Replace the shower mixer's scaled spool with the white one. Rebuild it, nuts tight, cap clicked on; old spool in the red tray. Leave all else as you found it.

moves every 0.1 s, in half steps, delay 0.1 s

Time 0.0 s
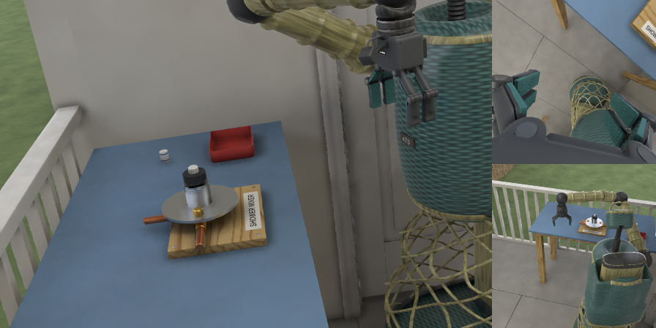C523 R557605531500600500466500594112e498561636

hold
B500500502
B500500508
B500500517
B500500525
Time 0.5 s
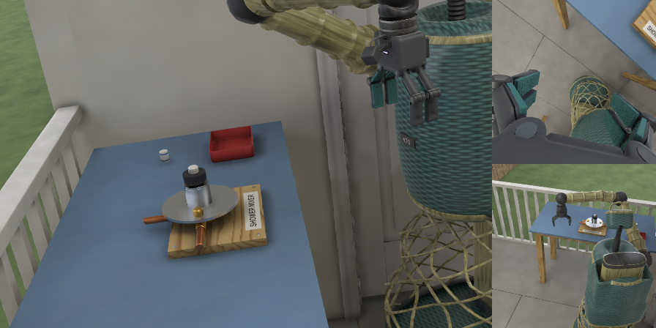C523 R559604530500600500464500593112e498561633

R502500499 B500500533
R502500499 B500500541
B500500549
B500500555
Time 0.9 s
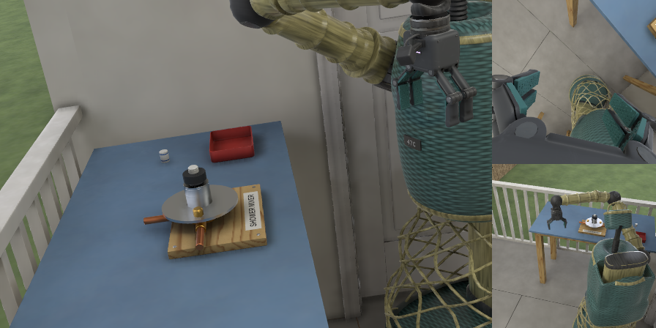C523 R571605524500600500455500589112e500561622

R502500499 B500500561
B500500566
R502500499 B500500571
R502500499 B500500576
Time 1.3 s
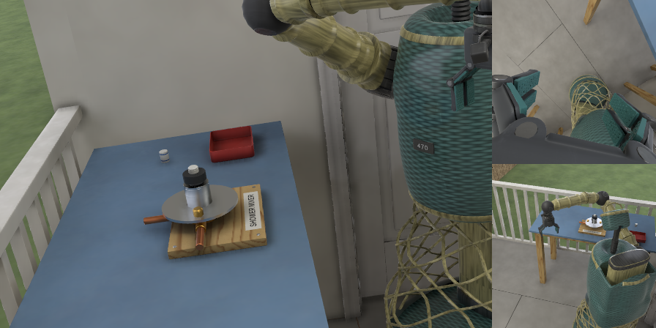C523 R596605516500600500439500579112e507561600

B500500579
B500500581
B500500583
B500500584
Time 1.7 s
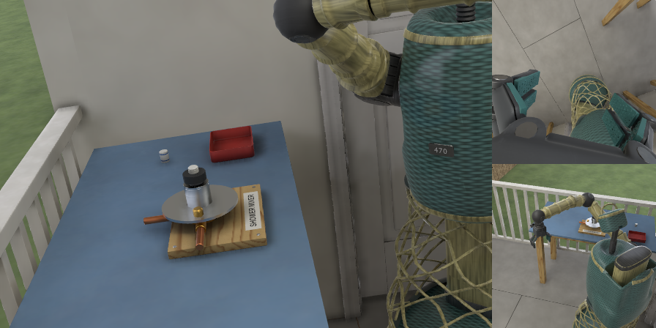C523 R633605512500600500420500560112e526561567

B500500583
B500500582
B500500581
B500500578
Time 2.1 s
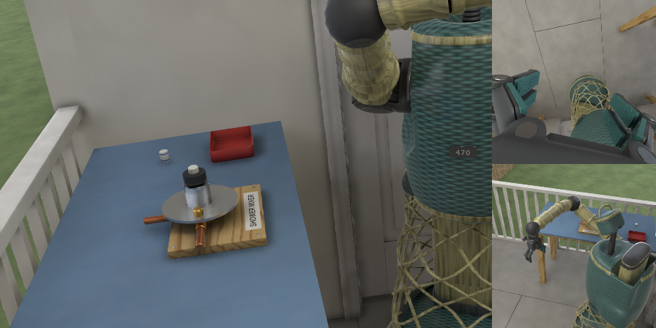C523 R666605518500600500408500538112e549561545

B500500574
B500500570
B500500565
B500500560
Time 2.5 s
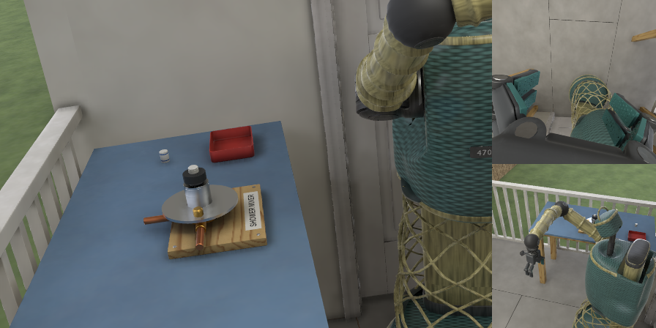C523 R690605528500600500402500520112e567561533

B500500553
B500500546
B500500539
B500500531
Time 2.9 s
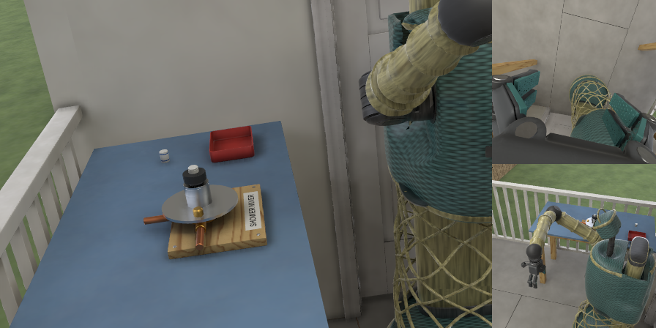C523 R709605540500600500400500504112e590561524

R497500499 B500500523
B500500515
R497498499
B504500501
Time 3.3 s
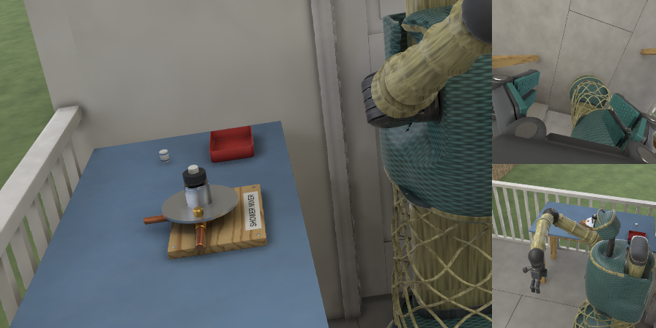C523 R714605544500600500400500499112e596561522

B512500500
B522500500
B532500499
B541500499
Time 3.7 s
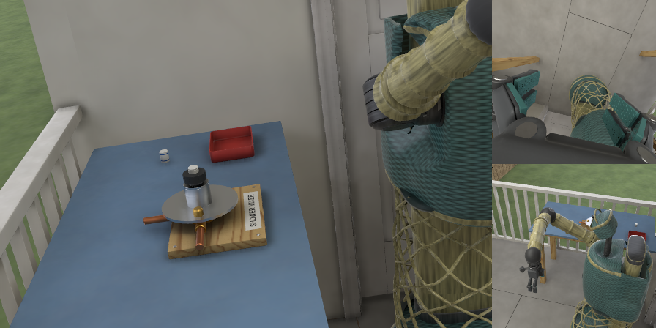C523 R714604537500600500400500499112e596561517

B548500500
B554500500
B560500500
B565500500
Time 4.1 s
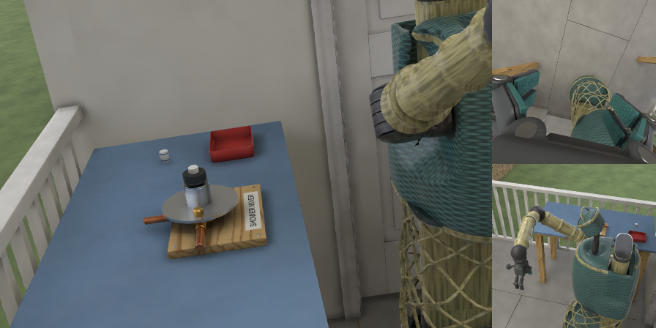C523 R714604512500600500400500499112e596561491

B568500500
B570500500
B570500500
B568500500
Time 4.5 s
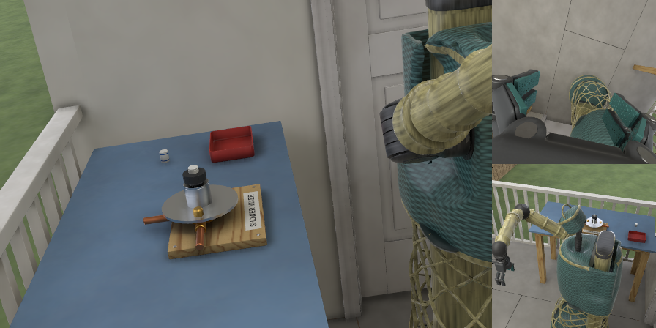C523 R714604482500600500400500499112e596561461

B565500500
B561500500
B555500500
B549500500
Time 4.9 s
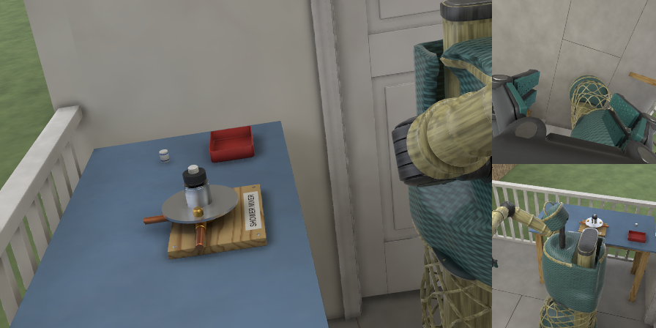C523 R715605458500600500400500499112e597561440

B541500500
B532500500
B523500500
B514500500
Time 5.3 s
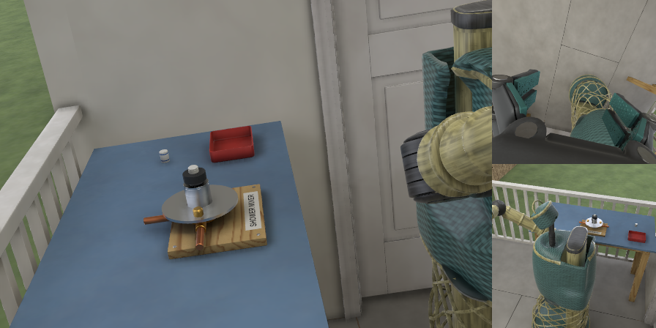C523 R715605441500600500400500499112e597561420

B505500499
B500500496
B499500490
B500500484
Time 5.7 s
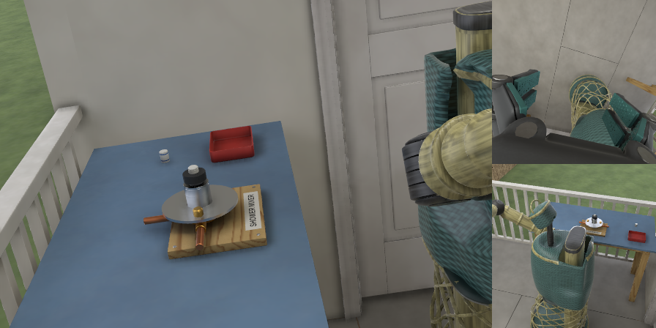C523 R713604439500600500400500500112e595561419

B500500478
R497500499 B499500472
B499500466
B500500461
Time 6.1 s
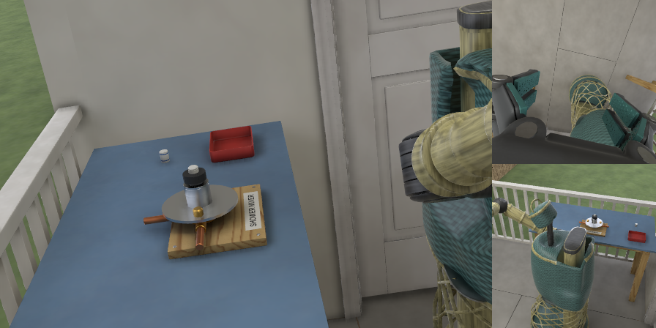C523 R704604432500600500400500508112e585561422

B500500456
B500500450
B500500445
B500500441
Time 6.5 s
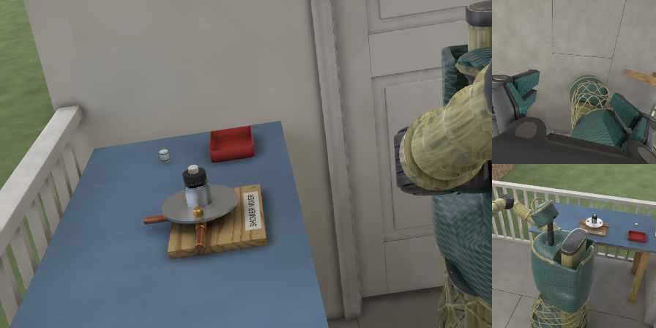C523 R687604422500600500403500523112e567561430

B500500437
R498500501 B500500433
B500500430
B500500426
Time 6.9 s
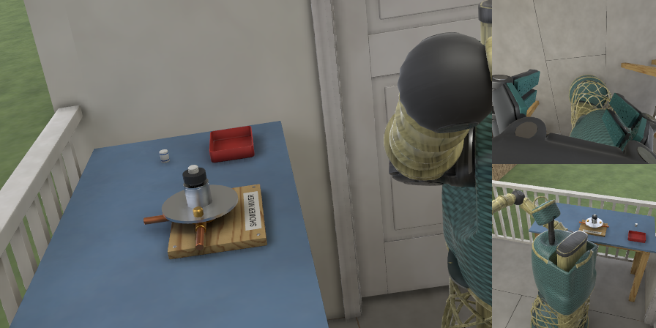C523 R661605413500600500409500542112e546561444

B500500423
B500500421
B500500418
B500500416
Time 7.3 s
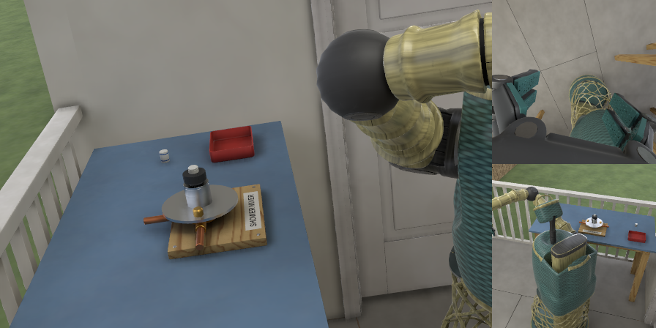C523 R629605409500600500421500562112e524561466

B500500415
B500500415
B500500414
B500500413
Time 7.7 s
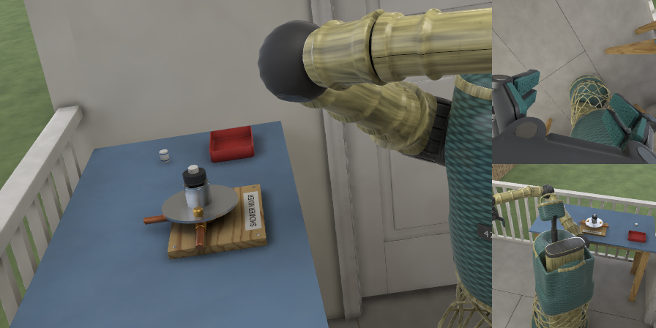C523 R595605413500600500440500580112e508562495

B500500413
B500500415
B500500416
B500500417
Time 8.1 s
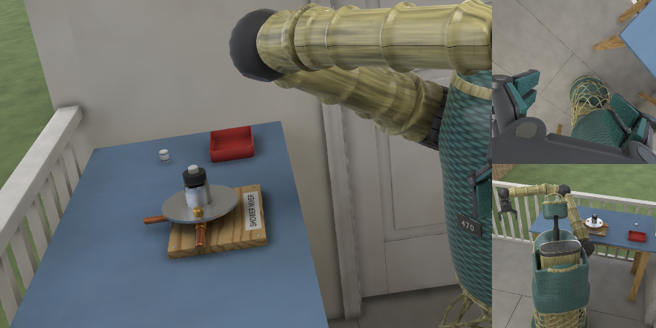C523 R562605425500600500462500593112e499562527

B500500419
B500500422
B500500425
B500500428
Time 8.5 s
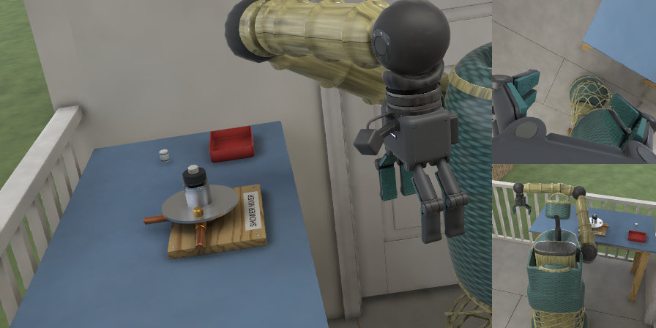C523 R539605442500600500482500598112e498562551

B500500431
B500500435
B500500439
B500500443
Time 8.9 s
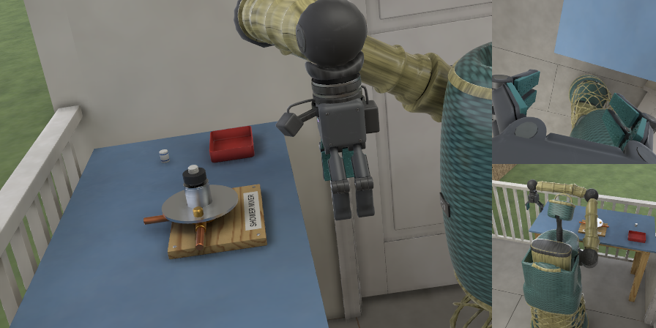C523 R520605462500600500503500600112e502562578

B500500448
B500500453
R501500497 B500500458
B500500463
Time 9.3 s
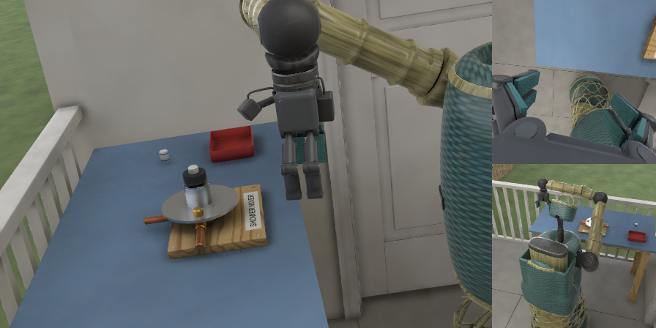C523 R507605481500600500519500598112e511562601

B500500469
B500500475
B500500481
B500500487
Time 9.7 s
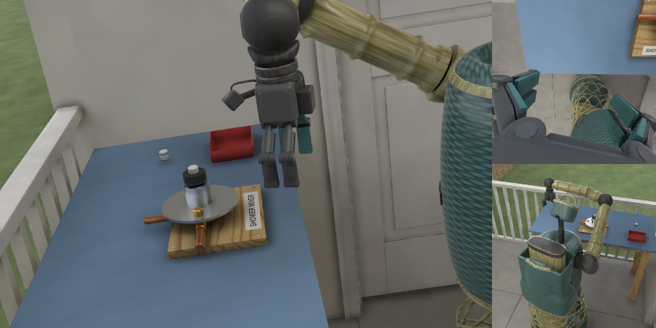C523 R503605490500600500527500596112e516561610

R501500497 B500500493
hold
hold
hold
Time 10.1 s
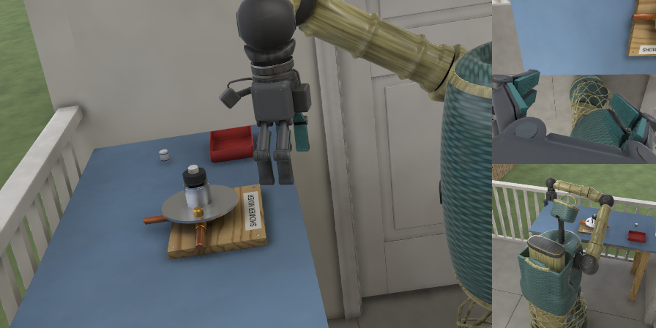C523 R502605492500600500528500596112e516561611

hold
R489502523500508500460
R476504548500518500460
R464506574500528500460
R457506584500534500468
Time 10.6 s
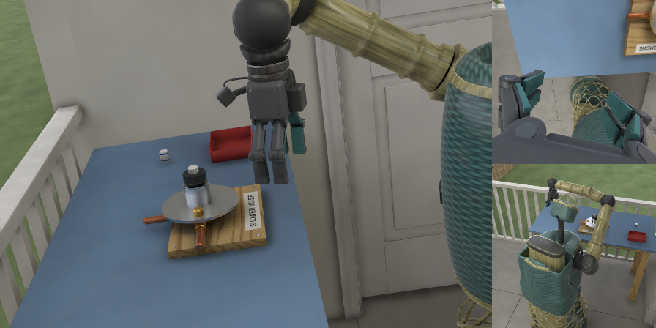C523 R500605496500600500534500594092e517561615

R454506589500536500500
R453508592500536500500
R454508594500536500500
R453508592500536500500
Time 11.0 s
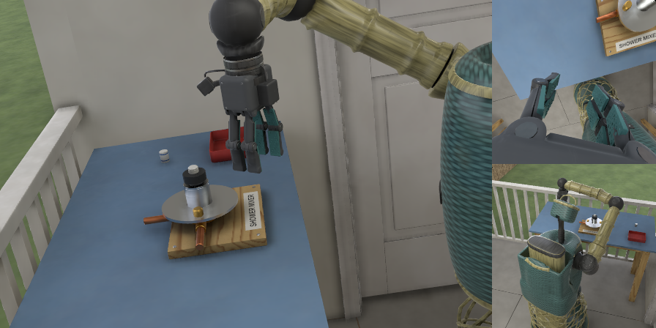C523 R489607518500600500560500580060e521562636

R453508592500536500500
R453508592502536499500
R453506592502536499500
R453506592500536500500
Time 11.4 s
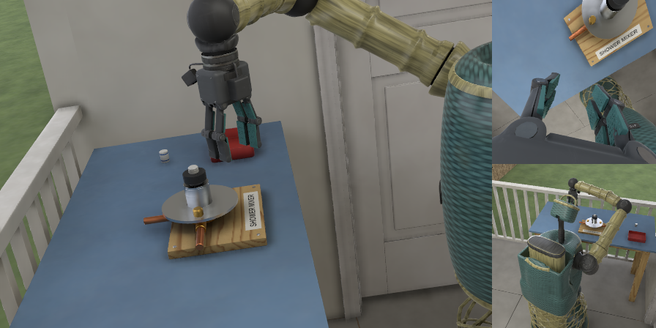C523 R480609536500600500577500564060e524563647

R453508592500536500500
R453508592501536502500
R455508591503536501500
R455508591502536499500
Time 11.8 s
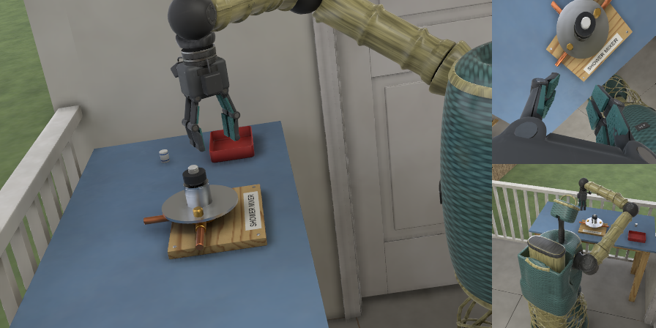C523 R469610556500600499592500540060e530565660

R453508592500536500500
R454510588500536500500
R463516576501532502500
R470526561503528501500
